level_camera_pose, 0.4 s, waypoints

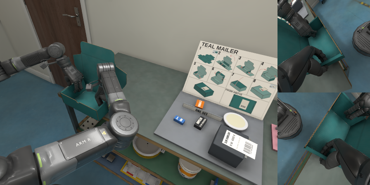R -143 619 600, 39 88 -26, -74 47 48, 13, tips 15 34 122, 23 61 124, 6 63 124, -10 42 56, -22 41 51. L -348 591 718, -20 97 10, -87 -22 43, 16, tips 15 -33 123, 24 -63 125, 7 -66 125, -10 -42 58, -22 -41 53. Base. Camera 1441, 2 65 76, 100 -3 0
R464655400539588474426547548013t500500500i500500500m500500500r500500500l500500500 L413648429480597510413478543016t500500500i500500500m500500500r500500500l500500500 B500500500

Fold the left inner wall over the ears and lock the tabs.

R464657400541587472428550547000t501511497i499494498m499494498 L412648430489599506411488544000t503469487i497518494m499516494
